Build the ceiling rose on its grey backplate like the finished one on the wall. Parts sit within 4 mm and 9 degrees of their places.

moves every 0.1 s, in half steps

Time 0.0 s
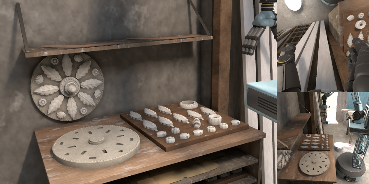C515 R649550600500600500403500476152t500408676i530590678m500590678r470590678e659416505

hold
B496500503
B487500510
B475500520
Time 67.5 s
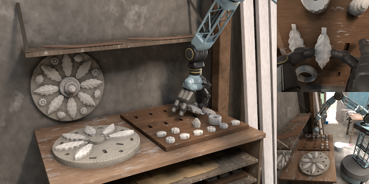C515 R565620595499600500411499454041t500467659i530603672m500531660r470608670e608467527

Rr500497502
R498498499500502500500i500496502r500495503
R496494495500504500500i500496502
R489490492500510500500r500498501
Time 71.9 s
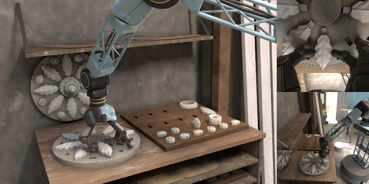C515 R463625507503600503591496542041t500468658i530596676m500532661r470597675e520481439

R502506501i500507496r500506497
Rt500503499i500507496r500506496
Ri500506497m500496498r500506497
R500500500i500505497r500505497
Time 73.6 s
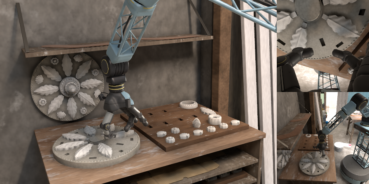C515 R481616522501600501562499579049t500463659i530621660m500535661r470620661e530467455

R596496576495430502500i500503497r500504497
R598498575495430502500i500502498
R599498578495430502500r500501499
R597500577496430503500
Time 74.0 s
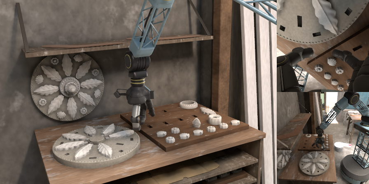C515 R500616537500600497516503599049t500463659i530624657m500535661r470624657e544461475

R596500576496428503500
R597500574495428504500
R597500577495430504500
R597500577497430505500
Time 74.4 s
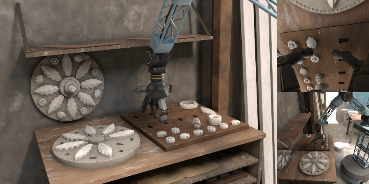C515 R520616553499600495465505593049t500463659i530624657m500535661r470624657e560458494

R596502576497430505500
R596502576496430507500
R596504576496430507500
R596504576498430508500
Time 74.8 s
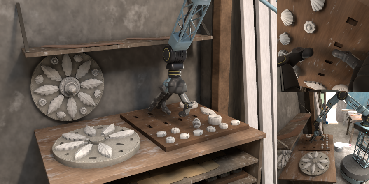C515 R540617569498600492423504564049t500463659i530624657m500535661r470624657e579460510

R596502576498430508500
R597504574498430508500
R597504577498430508500
R596506576499430511500
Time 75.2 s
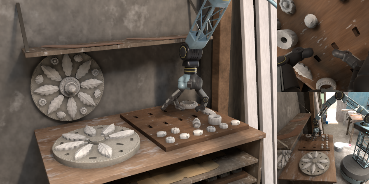C515 R559617585497599489402499518049t500463659i530624657m500535661r470624657e599464523

R594506575499432511500
R593508572499432511500
R582510564500440509500
R569516553501452507500
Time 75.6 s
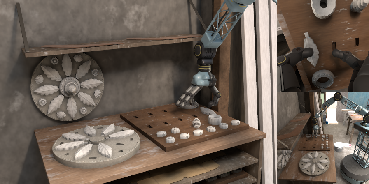C515 R578619600495599486405491471049t500463659i530624657m500535661r470624657e619472532

R543522534500468504500
R522524518501482503500
R508518506
hold
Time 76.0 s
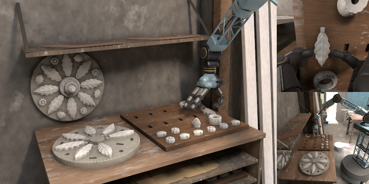C515 R584623605495599485411489456049t500463659i530624657m500535661r470624657e624478536

hold
hold
hold
R497506496
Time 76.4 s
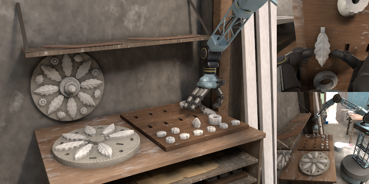C515 R584623605495599486411489456049t500463659i530624657m500535661r470624657e624478536

R495514497
R495518497500498500500
R498516499
R500512500
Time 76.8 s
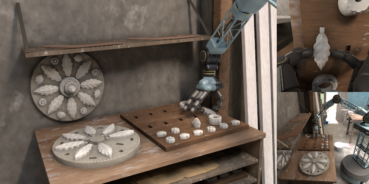C515 R584627604495599486411489455049t500463659i530624657m500535661r470624657e623480536

R502508501t500501499m500498498
R502506501t500504499m500495498
Rt500499500m500495499
Rm500495500
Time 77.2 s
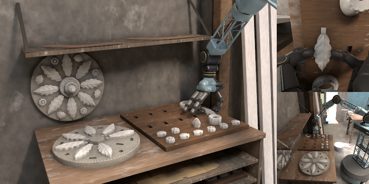C515 R584628604495599486411489455044t500464658i530624657m500531660r470624657e624481537

Rm500495500
Rt500499500m500495500
Rt500503499i500498502m500496498r500499501
R500498500t500507498i500494505m500492496r500493506
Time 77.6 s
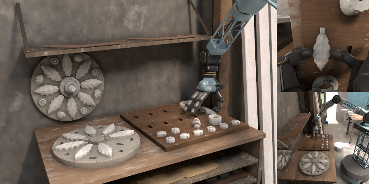C515 R584628604495599486411489455042t500463658i530624658m500528660r470624658e624481537

R500494500t500511497i500493506m500487494
R500488500t500510497i500492506r500492506
R500484500t500510496i500492506m500486494r500492506
R500480500i500492506r500492506
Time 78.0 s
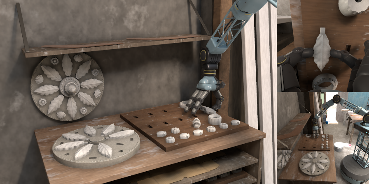C515 R584625604495599486411489455042t500464658i530614665m500529660r470614665e624480536

R500480500i500492505r500492505
R500486500i500492505r500492505
Ri500492505r500492505
Ri500492505r500492505
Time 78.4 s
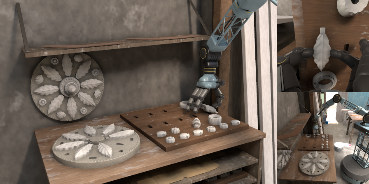C515 R584623605495599486411489455042t500464658i530605671m500529660r470605672e624478536

Ri500492504r500492504
R499496497500502500500i500493503
R496490495500504500500
R487482491501508498500i500496502r500496502
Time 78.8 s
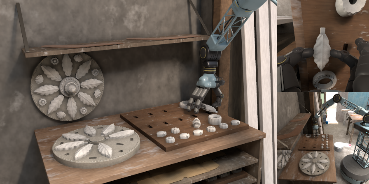C515 R583622604495599486410489457042t500464658i530597675m500529660r470597675e624477535

R469482477501518498500
R450486462502530496500
R432490448503542495500
R416490437504550493500
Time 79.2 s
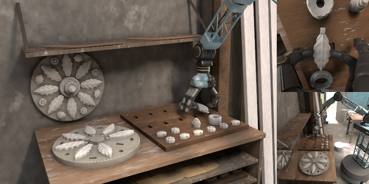C515 R572619596495599489402493480042t500464658i530594676m500529660r470594677e616471531

R408492431506556494500e409454454
R407492428505558496500e408460451
R409494429504558497500e411466450
R408494431504556497500
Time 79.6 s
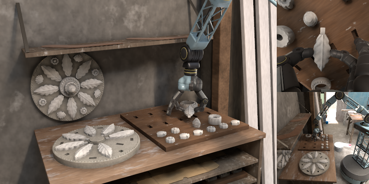C515 R553618581494600494402496521042t500464658i530594676m500529660r470594677e598463521

R408494431504556497500
R406496430504556497500
R406496430503558499500
R407496428503558499500
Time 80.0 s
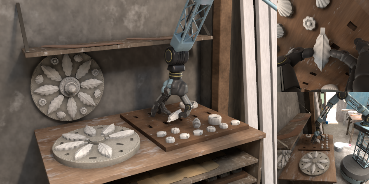C515 R534618566494600499419496559042t500464658i530594677m500529660r470594677e579458509

R409496429503556499500
R409498429504556502500
R408498431504558502500
R408498431504558502500
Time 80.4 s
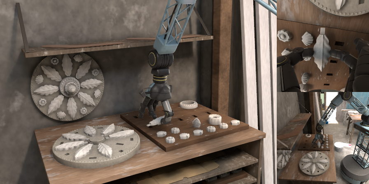C515 R515617552494600503450494586042t500464658i530594677m500529660r470594677e562457494

R406500430504556502500
R407502428504556505500
R409502429504558505500
R409504429503558506500
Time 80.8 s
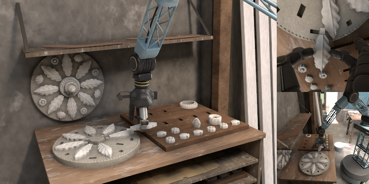C515 R496618537494599508489491599042t500464658i530594677m500529660r470594677e546459475

R408506431503556506500
R412506435503554506500
R424508442503546506500
R439508454502536505500
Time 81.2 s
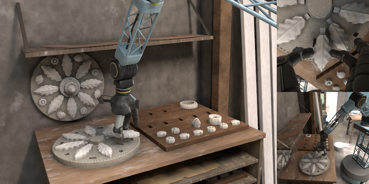C515 R479619524493599513526490596042t500464658i530594677m500529660r470594677e533464457

R463512471503522504500
R482514488501512503500
R496510495
R498504499
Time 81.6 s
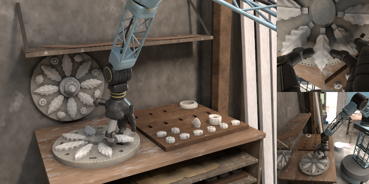C515 R476622521493599513534490594042t500464658i530594677m500529660r470594677e529468451

hold
hold
R504502502500502500500t500508497m500487494
R505506503t500507498m500490496
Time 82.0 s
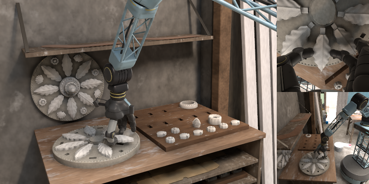C515 R476622521493599513534490594042t500464658i530594677m500529660r470594677e529468451

R504510502t500505498m500492497
R500510500t500504498m500493497
R500510500m500494497
R500510500t500503499i500502499m500495498r500502499
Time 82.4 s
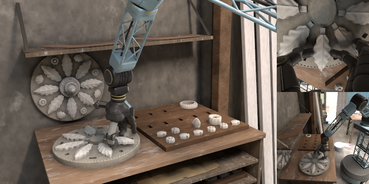C515 R476624522493599513534490593042t500464658i530594676m500529660r470594677e529469452

R500510500i500504498m500496498r500504498
R500510500i500506497r500506497
Rt500502499i500507497r500507496
R502504501i500506497m500497498r500507496
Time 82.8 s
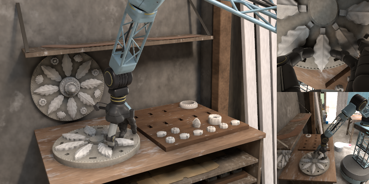C515 R476626522493599513534490593042t500464658i530602673m500529660r470601673e528470453

Ri500505497r500506496
Ri500504497r500505497
Rt500501500i500503498m500497499r500503499
R500498500i500499501m500499500r500499501
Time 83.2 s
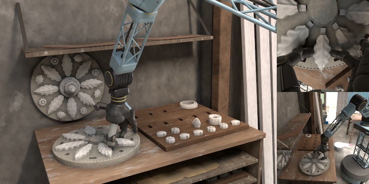C515 R476626522493599513534490593042t500464658i530606670m500529660r470607670e528470453

R502496501t500500501i500497502m500501500r500496502
Rt500499501i500497502
R502496501t500498502
R504484502500502500500t500498502i500502499m500503500r500503499
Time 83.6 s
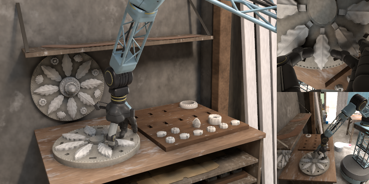C515 R476625522493599513534490593044t500463659i530604672m500530660r470602672e528470453

R511470501500506500500i500511493m500506502r500511493
R531462501498514499500t500499500i500515490r500514491
R554464501496522498500i500515489r500515490
R583474506495534497500t500501499i500511492r500512491e517470489
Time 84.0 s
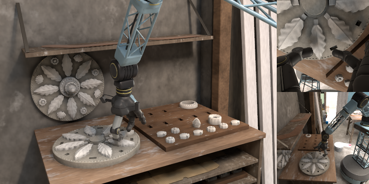C515 R484618522495599513545491589050t500462660i530619662m500535662r470619662e531464451

R603484507494542494500i500507494r500507494
R616494507492548494500r500503497
R618500508492548494500t500502498i500502498m500498498r500504496
R620506509495548493500t500504498m500495498
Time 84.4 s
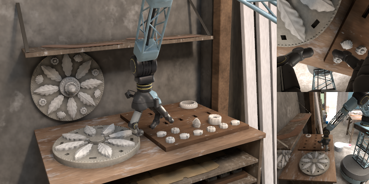C515 R508617524502600508572493569047t500464659i530624657m500534661r470620661e535459451

R613508508498548492500t500504499
R596510506498542492500
R579512506498532492500
R550518504498520495500t500501500m500499500r500503497
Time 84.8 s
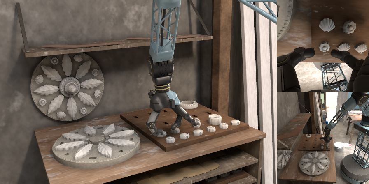C515 R527619525509600505588490547041t500467658i530624657m500531660r470620661e536458453

R524518501
R506512501501502498500r500503497
Rr500506495
R500500500500500500500
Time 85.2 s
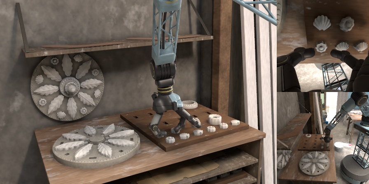C515 R529621525510599505589489545040t500467658i530624657m500530660r470620661e535460454

Rr500505496
R500502500r500503497
R498510499
R499520497
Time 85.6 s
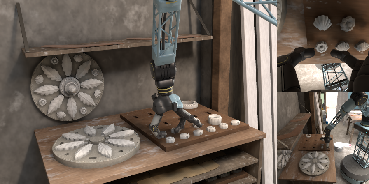C515 R529623525509599505589489545040t500467658i530624657m500530660r470624657e535460455

R500524500
R500522500
R500518500
R501514498t500502500m500499500
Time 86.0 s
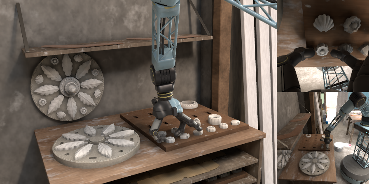C515 R528627525509599505589489545040t500467658i530624657m500530660r470625657e534463457

R502508501t500506500m500495500
R502504501t500505500m500492500
R500502500t500504500m500495500
Rt500498500m500499500
Rt500500499i500499501m500497498r500499501
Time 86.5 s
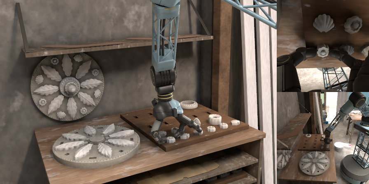C515 R529628525509599505589489545032t500471658i530624657m500526660r470625657e533464457

Rt500501499i500494505m500495498r500494505
R500496500t500503499i500493506r500493506
R502492501i500492506r500492506
R502482501t500504499i500492506m500495498r500492506
